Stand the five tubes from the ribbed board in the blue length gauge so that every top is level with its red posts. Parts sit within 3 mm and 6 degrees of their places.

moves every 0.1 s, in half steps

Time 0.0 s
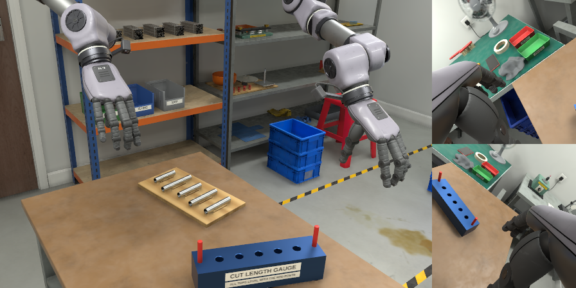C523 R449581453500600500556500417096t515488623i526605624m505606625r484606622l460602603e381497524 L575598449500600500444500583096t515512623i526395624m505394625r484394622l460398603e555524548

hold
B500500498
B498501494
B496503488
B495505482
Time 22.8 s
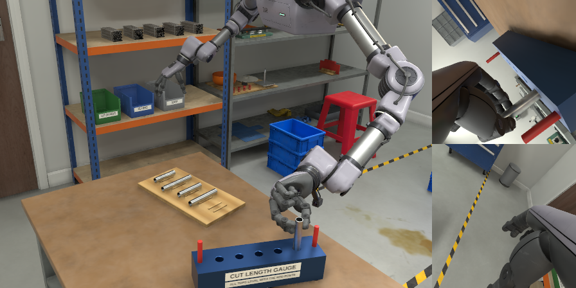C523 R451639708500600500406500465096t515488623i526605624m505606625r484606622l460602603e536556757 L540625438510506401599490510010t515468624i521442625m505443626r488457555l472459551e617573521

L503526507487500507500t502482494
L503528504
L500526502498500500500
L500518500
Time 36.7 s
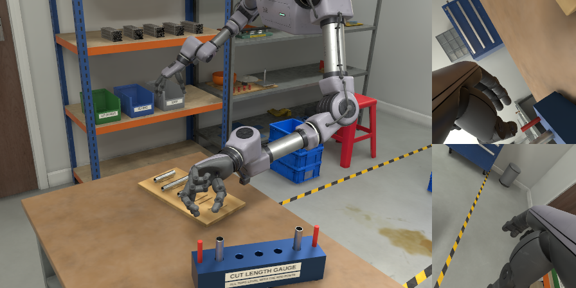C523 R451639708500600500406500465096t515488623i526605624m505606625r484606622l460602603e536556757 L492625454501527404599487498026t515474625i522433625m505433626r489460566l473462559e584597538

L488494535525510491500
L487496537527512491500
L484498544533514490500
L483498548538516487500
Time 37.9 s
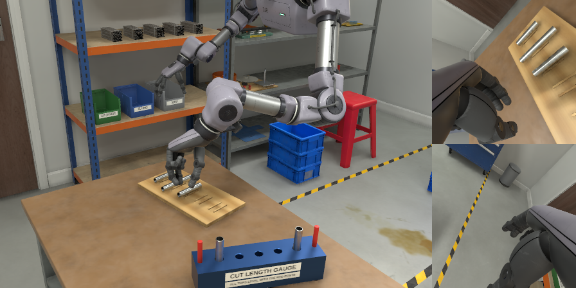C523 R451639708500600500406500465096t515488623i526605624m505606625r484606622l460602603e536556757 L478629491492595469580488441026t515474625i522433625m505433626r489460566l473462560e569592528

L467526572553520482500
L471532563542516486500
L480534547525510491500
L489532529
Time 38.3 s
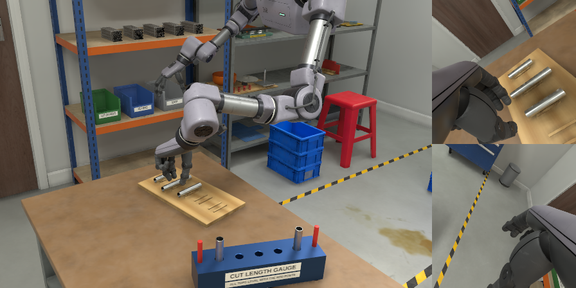C523 R451639708500600500406500465096t515488623i526605624m505606625r484606622l460602603e536556757 L472635505500600499571499430026t515474625i522433625m505433626r489460566l473462560e555591530

L496520513
L500508502
hold
hold
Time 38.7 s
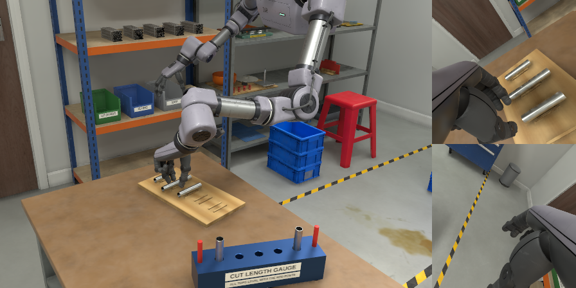C523 R451639708500600500406500465096t515488623i526605624m505606625r484606622l460602603e536556757 L472638507500600500571500429026t515474625i522433625m505433626r489460566l473462560e554591532

L512520512502498500500
L525540524502496500500
L527546525
L516538517
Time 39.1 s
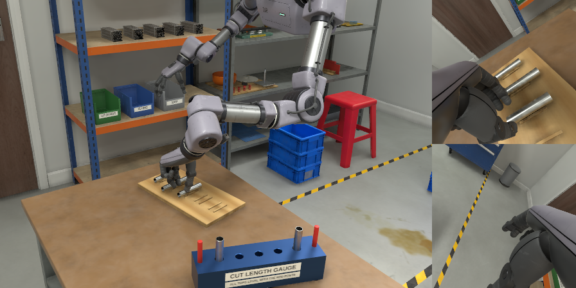C523 R451639709500600500406500465096t515488623i526605624m505606625r484606622l460602603e535556757 L476644511501600501572500431026t515474625i522433625m505433626r489460566l473462560e558594535

L505528507
L500518502
L500510500
hold
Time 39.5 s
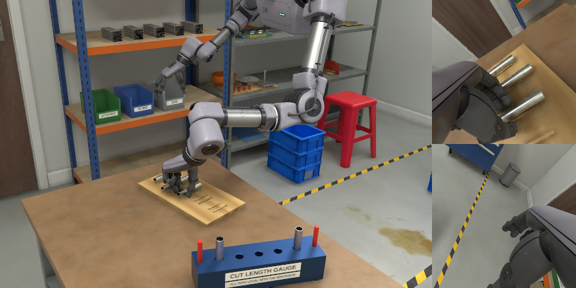C523 R451639708500600500406500465096t515488623i526605624m505606625r484606622l460602603e536556757 L476648512500600500572500431025t515474625i522433625m505433625r489460566l473462560e559595536

L500502500t500499500
hold
Lt500498500i500502500m500502500
Lt500494500i499506500m500505500
Lm500505500
Lt500494500i499506500m500506500
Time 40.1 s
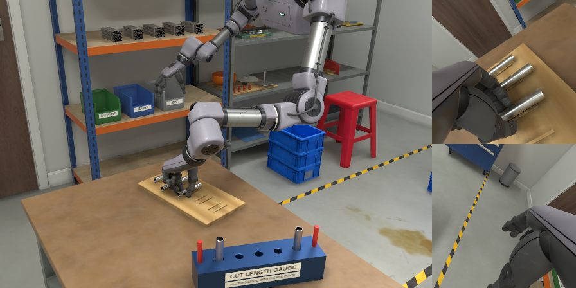C523 R451639708500600500406500465096t515488623i526605624m505606625r484606622l460602603e536556757 L477648511501600500572500431019t515471625i522437626m505437626r489460566l473462560e559595536

L500504502500500502500t500494500i500502500m500506500
Lt500498500m500506500
Li500500499m500503499
Lt500490497i499506498m500503498r500500499l500500499
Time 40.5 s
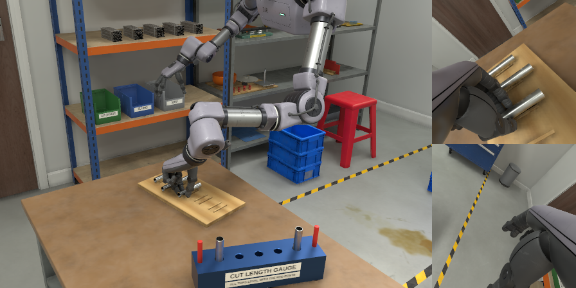C523 R451639708500600500406500465096t515488623i526605624m505606625r484606622l460602603e536556757 L476648512500600500572500431015t515470625i522439626m505441626r489460566l473462560e559595536

Lt500489497r500500498l500500498
L500502500r500500497l500500497
L500500502m500504498r500500497
L502498502496500503500t501490497l500500498
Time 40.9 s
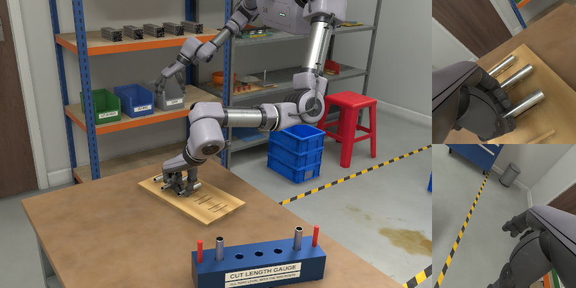C523 R451639708500600500406500465096t515488623i526605624m505606625r484606622l460602603e536556757 L476648512500600500572500431012t514468625i522441625m505441625r489460563l473462557e559595536

L503496504491500508500t502489497i500504499m500505498r500499498l500499498
L505490505485500515500
L507486507478500523500t502487496i500506498m500507497r500499498l500499498
L512482510469500530500
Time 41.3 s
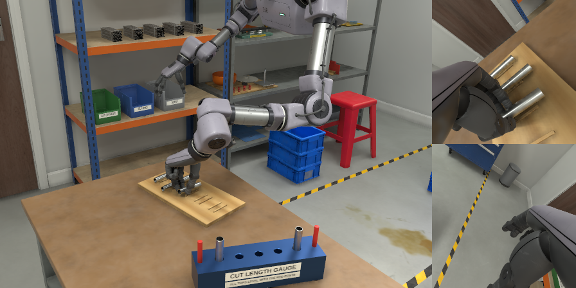C523 R451639708500600500406500465096t515488623i526605624m505606625r484606622l460602603e535556757 L477646512490599490572500431011t515467624i522441625m505441625r488459561l473461555e567597538

L515478515462500538500t502485496i499507498r500500497l500500498
L521476523457500543500t502485495i499508497m500508496
L521478524456500545500t502483494r500499498l500499498
L523480526452500546500
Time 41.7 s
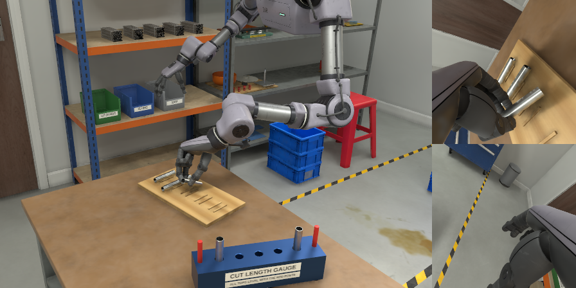C523 R451639708500600500406500465096t515488623i526605624m505606625r484606622l460602603e535556757 L480641515462584461572501431010t515467624i521441625m505442625r488458558l473461553e586601549

L526478519453498544500t502481494i499509497m500509496r500499498
L533466494465492529500
L541456462480486510500
L551454425482478503500
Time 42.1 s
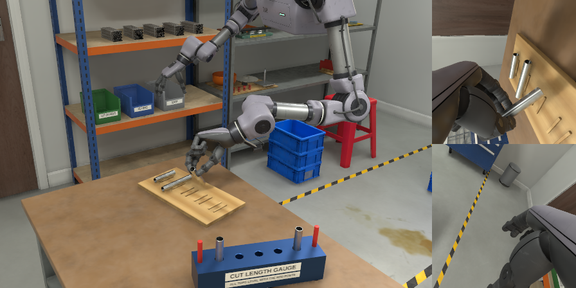C523 R451639709500600500406500465096t515488623i526605624m505606625r484606622l460602603e535556757 L486633513450563441576498435010t515467624i522441625m505442625r488457556l472460552e601600557

L561462405482470501500
L563472404480468500500
L558478407478466500500
L551482413478468502500
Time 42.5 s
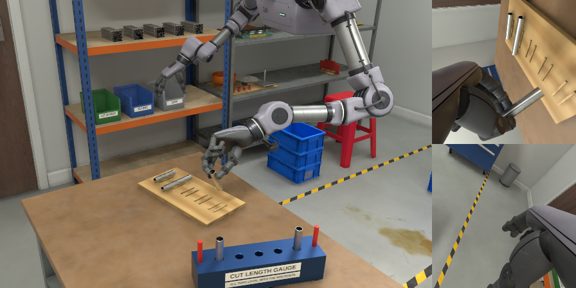C523 R451639708500600500406500465096t515488623i526605624m505606625r484606622l460602603e535556757 L499626493465553423588491453010t515467624i522441625m505442625r488457556l472460552e612592546

L547486418480468502500
L545490418480468502500
L545492414480468502500
L551492405478466500500
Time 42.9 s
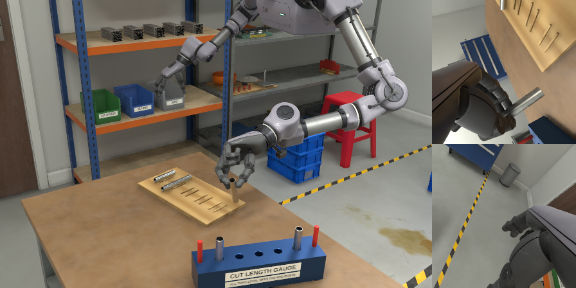C523 R451639708500600500406500465096t515488623i526605624m505606625r484606622l460602603e535556757 L510622475483541411596487475010t515467624i522441625m505442625r488457556l472460552e616585536

L555492396478466500500
L558494387478466500500
L557494385480468502500
L553498394484476501500
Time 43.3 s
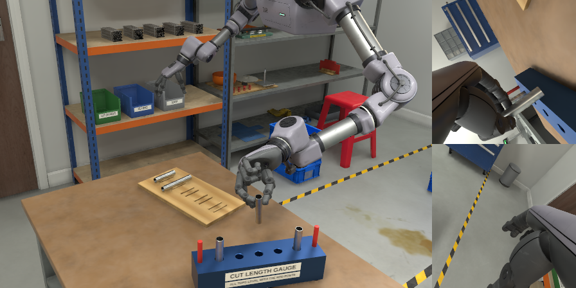C523 R451639708500600500406500465096t515488623i526605624m505606625r484606622l460602603e535556757 L523621452505527404599486501010t515467624i522441625m505442625r488457556l472460552e615578525

L544502412490484500500
L532506435
L518508458
L508506480
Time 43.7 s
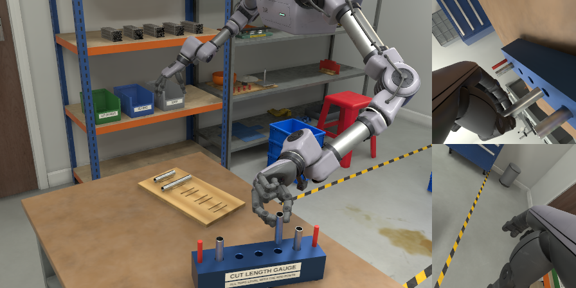C523 R451639708500600500406500465096t515488623i526605624m505606625r484606622l460602603e535556757 L530621437512523403599486509010t515467624i522441625m505442625r488457556l472460552e614574519

hold
L500500500
hold
L500500498
L497504493500500498500t501482494i499511496l500500499
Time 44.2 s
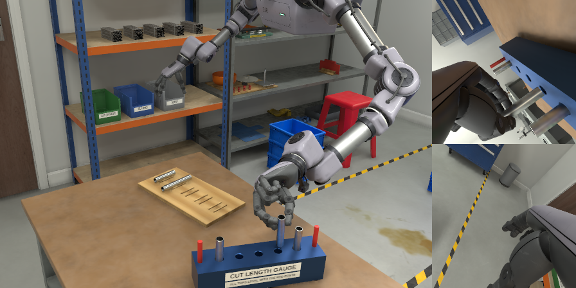C523 R451639708500600500406500465096t515488623i526605624m505606625r484606622l460602603e536556757 L531622436512523403599486509010t515467624i522441625m505442625r488457556l472460552e613573519

L494510489497502496500
L491510487497502496500
L494508489
L496504491
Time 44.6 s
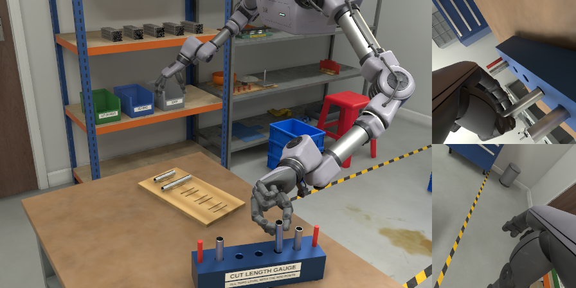C523 R451639708500600500406500465096t515488623i526605624m505606625r484606622l460602603e536556757 L529623434512521403598484508010t515467624i521441625m505442625r488457556l472460551e610576519

L497502493
L497502494
L497502496
L500504500496500501500
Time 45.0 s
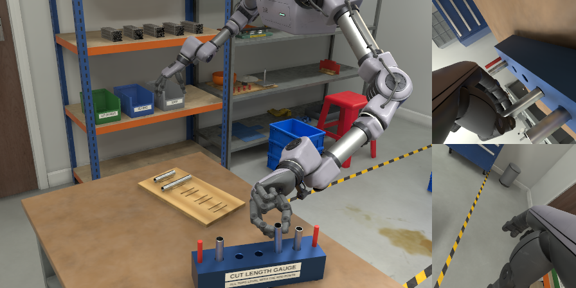C523 R451639708500600500406500465096t515488623i526605624m505606625r484606622l460602603e536556757 L529624432511521403598484508010t515467624i521441625m505442625r488457556l472460551e609577519

L503506504494500503500
hold
L502502502498500500500
hold
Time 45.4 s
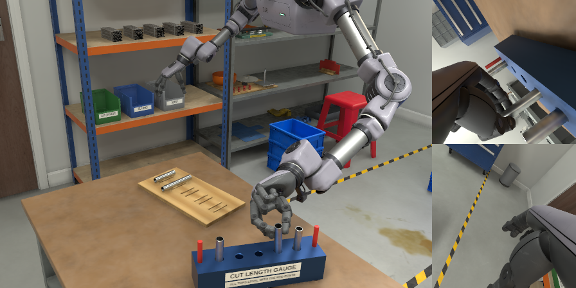C523 R451639708500600500406500465096t515488623i526605624m505606625r484606622l460602603e536556757 L529625433511519402599485508010t515467624i521441625m505442625r488457556l472460551e609577520

hold
L503504504493500503500
L503508507485500507500
L504512511483500509500
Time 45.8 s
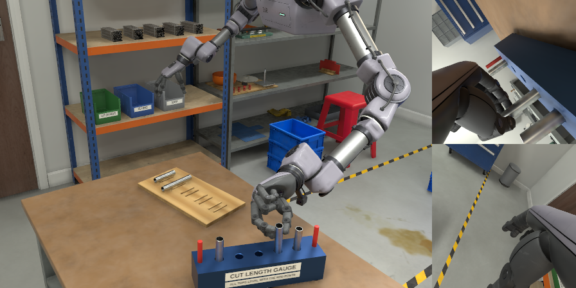C523 R451639708500600500406500465096t515488623i526605624m505606625r484606622l460602603e536556757 L529625433511514402599488509010t515467624i521441625m505442625r488457556l472460551e609578521

L507516513483500509500
L506526511485500507500
L503530507489500504500
L501524504493500503500
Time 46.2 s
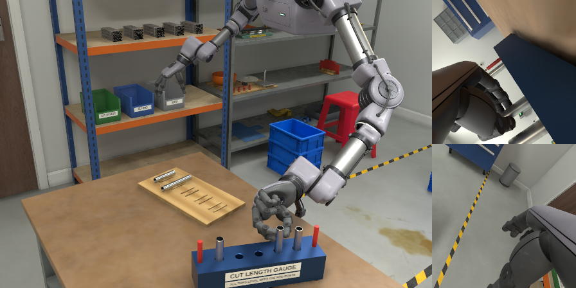C523 R451639708500600500406500465096t515488623i526605624m505606625r484606622l460602603e536556757 L530630436511504401599494510010t515467624i521441625m505442625r488457556l472460551e606583524

L500514500
hold
hold
hold
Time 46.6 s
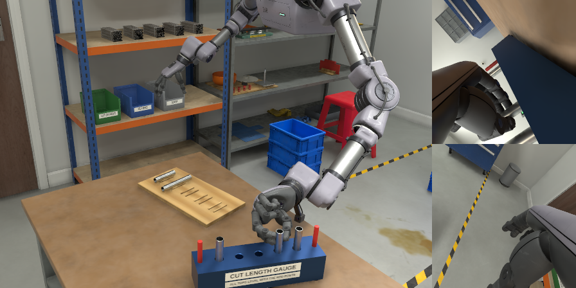C523 R451639708500600500406500465096t515488623i526605624m505606625r484606622l460602603e536556757 L530631436511502401599496510010t514467624i521441625m505442625r488457556l472460551e605584525

Lt502486495i499508497m500507497
L500500502t501495499i500503499m500502499
Lt500501500i500499500m500499500
L501498504
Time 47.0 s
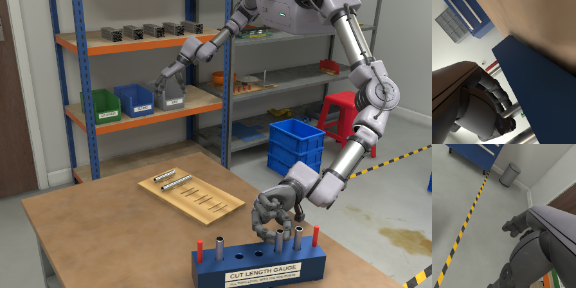C523 R451639708500600500406500465096t515488623i526605624m505606625r484606622l460602603e536556757 L530631436511502401599495510013t515469625i522440625m505441625r488457556l472460551e605584525

L500496510i500499500m500499500
L498494521t500501500i500499500m500499500
L486486535t500503500i500497500m500497500
L475480550502500500500t500505500i501494500m500493500r500501503l500501503
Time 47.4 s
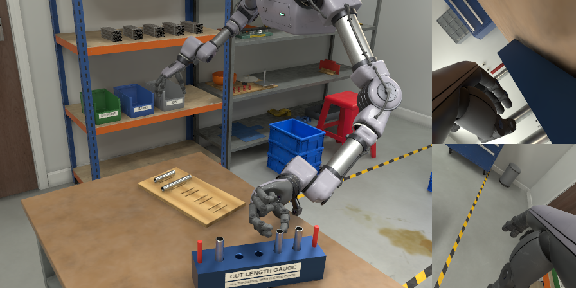C523 R451639708500600500406500465096t515488623i526605624m505606625r484606622l460602603e535556757 L528629442510503401599495510017t514470625i522438625m505438625r488457556l472460551e607584527

L458478567508504498500m500494500r500502506l500501504
L444480580515506495500r500502507l500501504
L441484574523510492500r500501505l500501505
L444488568529512490500r500500504
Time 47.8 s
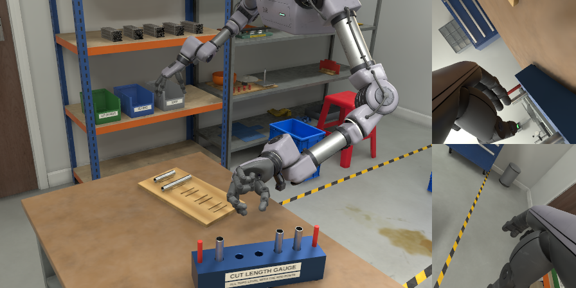C523 R451639709500600500406500465096t515488623i526605624m505606625r484606622l460602603e536556757 L517626457506516401599490504025t514473625i522433625m505433625r489460564l473462557e608588534

L453490554531514490500l500501503
L460494546529514490500r500500502l500501502
L462496544529514490500
L461496542531512490500l500500501
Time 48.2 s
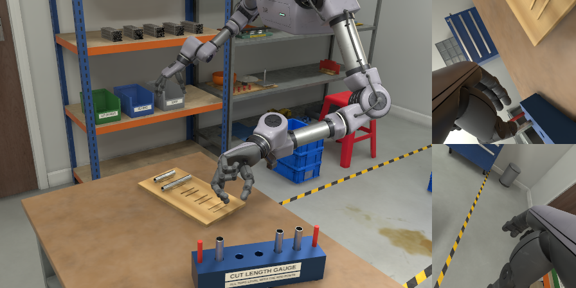C523 R451639708500600500406500465096t515488623i526605624m505606625r484606622l460602603e536556757 L508625467498537407598484491025t514474625i522433625m505433625r489460566l473463559e606592540

L457496543535514489500
L452498546540516488500
L447500551544518485500
L440500558550522484500
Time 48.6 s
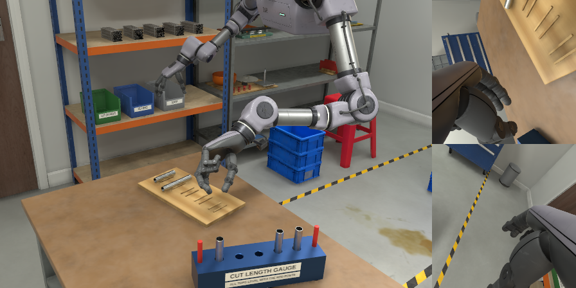C523 R451639708500600500406500465096t515488623i526605624m505606625r484606622l460602603e536556757 L497626478492562422595480474025t514474625i522433625m505433625r489460566l473463560e598595540

L434502561556524483500
L431502564561526480500
L427506565561526480500
L421510568563526480500
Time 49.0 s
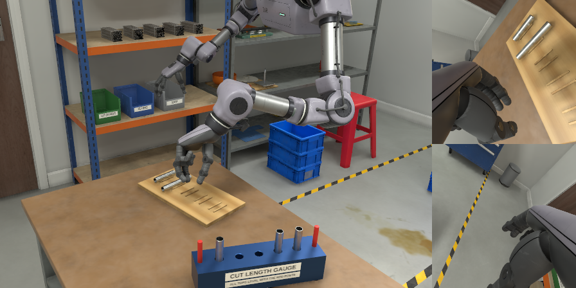C523 R451639708500600500406500465096t515488623i526605624m505606625r484606622l460602603e536556757 L482628493490590457585484449025t514474625i522433625m505433625r489460566l473463560e579596534

L416516571561524480500
L412520574559522480500
L421526568548518485500
L434528559537514489500
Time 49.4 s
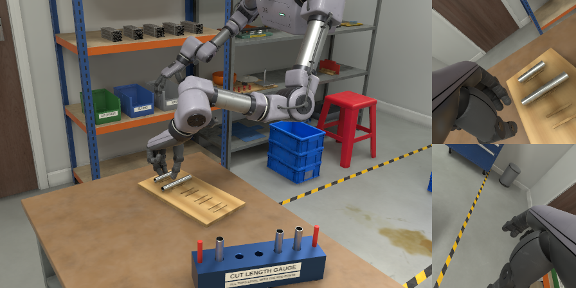C523 R450639708500600500406500465096t515488623i526605624m505606625r484606622l460602603e536556757 L465633510498600495574498433025t514474625i522433625m505433625r489460566l473463560e552593535

L455532543519508494500
L474528525
L490520510
hold
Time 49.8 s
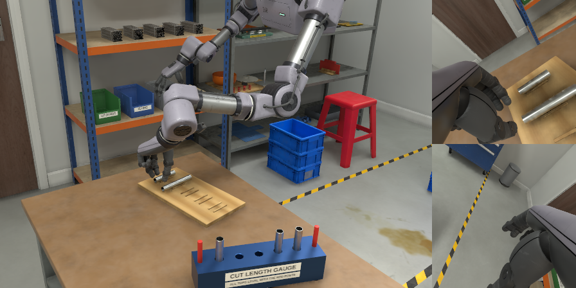C523 R451639708500600500406500465096t515488623i526605624m505606625r484606622l460602603e536556757 L460638515500600500572500431025t514474625i522433625m505433625r489460566l473463560e543591539

hold
hold
L515520513500502500500
L526540528
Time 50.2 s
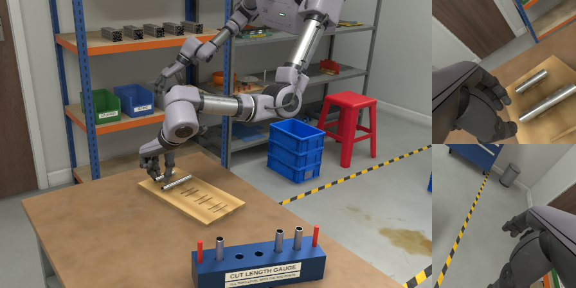C523 R450639708500600500406500465096t515488623i526605624m505606625r484606622l460602603e536556757 L462641516500600500572500430025t514474625i522433625m505433625r489460566l473463560e544592540

L526546528502502500500
L515538515
L505528505
L502518502
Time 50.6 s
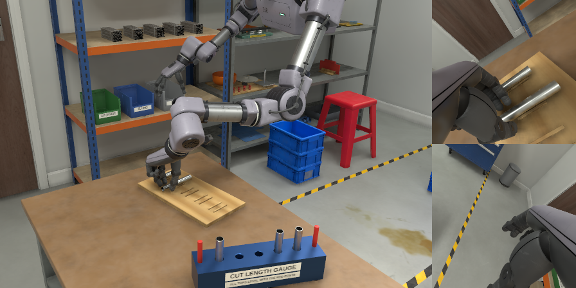C523 R451639708500600500406500465096t515488623i526605624m505606625r484606622l460602603e535556757 L464648519500600501572501430025t514474625i522433625m505433625r489460566l473463560e547595543

L502510500
L500504500
Lt501500500
hold
Lt500498500i500501500m500502500
L500502500500500500500t500495500i500504500m500505500
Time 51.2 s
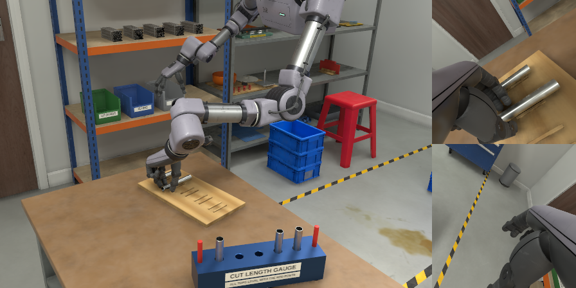C523 R451639708500600500406500465096t515488623i526605624m505606625r484606622l460602603e536556757 L465648519500600500572500430024t515473625i522434625m505434625r489460566l473463560e547595543

Lm500505500
L500502502t500494500i500505500m500505500
Lt500494500i500505500m500505500
Lt500494500i500505500m500505500
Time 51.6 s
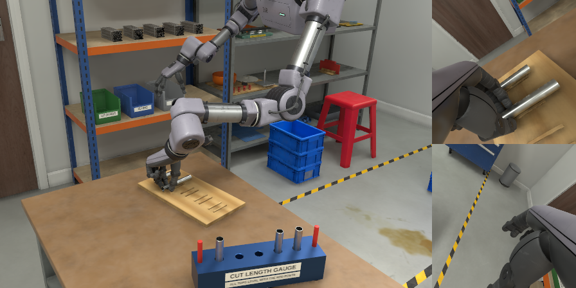C523 R451639708500600500406500465096t515488623i526605624m505606625r484606622l460602603e536556757 L465648519500600500572500430014t515469625i522439625m505440626r489460566l473463560e547595543

Lt500493499i500501500m500503500
Lt500491497i500502499m500503498r500500499l500500499
Lt501485495i500505498m500506497r500500497l500500497
Lt502480493i499509497m500509495
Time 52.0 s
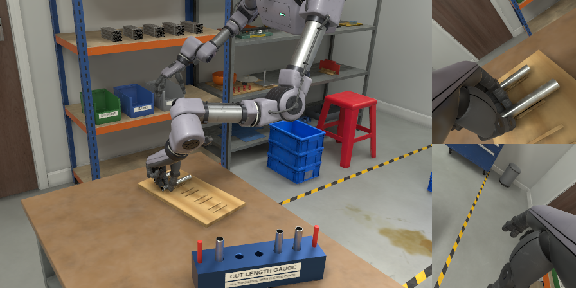C523 R451639708500600500406500465096t515488623i526605624m505606625r484606622l460602603e536556757 L465648519500600500572500430011t515467624i522440625m505440626r489460564l473462558e547595543

Lm500510495r500500497
Li499509497m500511495r500500497l500500498
L500500502l500500498
L502496502496500503500m500510496r500500497l500500498
L503490504491500508500t503481493l500500498
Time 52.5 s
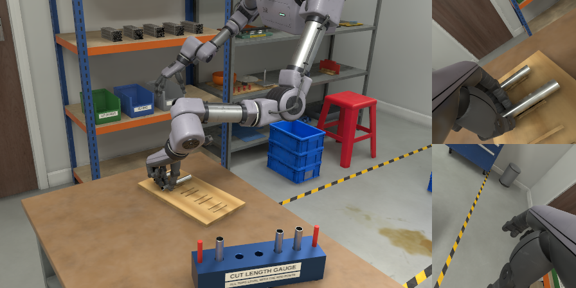C523 R451639708500600500406500465096t515488623i526605624m505606625r484606622l460602603e536556757 L465648519499600499571500430010t514467625i522441625m505441625r489460560l473462555e548595543

L505484505485500515500r500499497l500499498
L508480509478500523500
L513472514469500530500r500499498l500499498
L518468519462500538500
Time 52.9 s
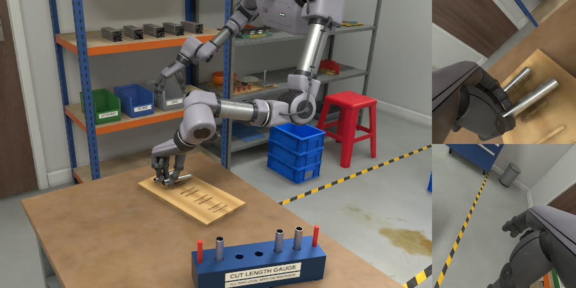C523 R451639708500600500406500465096t515488623i526605624m505606625r484606622l460602603e535556757 L466643520484597483572500430010t515466624i522441625m505441625r488459557l473462553e558600549

L523466522457500543500r500499498l500499498
L527466525454500546500
L530468531452500548500
L532470527456500545500
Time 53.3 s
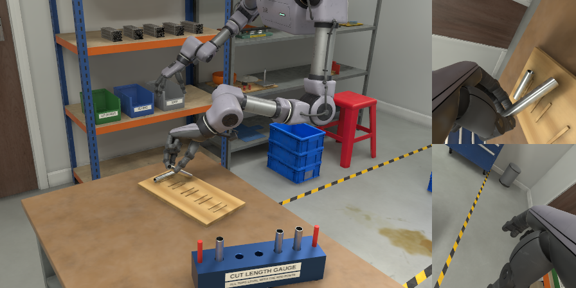C523 R451639708500600500406500465096t515488623i526605624m505606625r484606622l460602603e535556757 L470635525455577454572500430010t515466624i522441625m505441625r488458556l472461551e577605565

L536460495466494527500
L540452456480486510500
L547452416484478503500
L557460393482472501500
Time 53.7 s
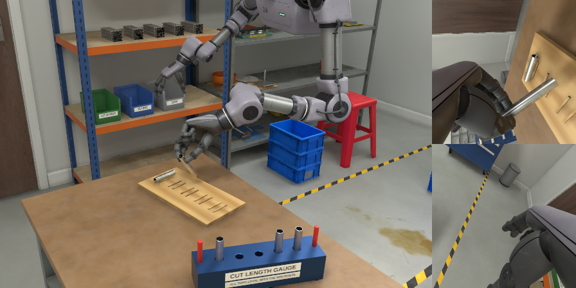C523 R450639708500600500406500465096t515488623i526605624m505606625r484606622l460602603e535556757 L478626516452561437578497437010t515466624i522440625m505441625r488458556l472461551e590604566

L560470389480468500500
L560474387478466500500
L554480390478464502500
L553484386476462503500
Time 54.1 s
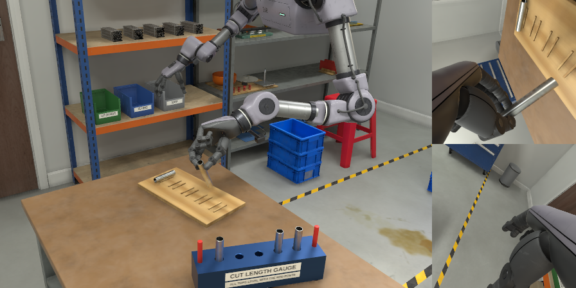C523 R451639708500600500406500465096t515488623i526605624m505606625r484606622l460602603e535556757 L491619492468551420590490458010t515466624i522440625m505441625r488458556l472461551e601598550

L552486388476464501500
L552488388478464500500
L553490386478464500500
L554492380478464500500
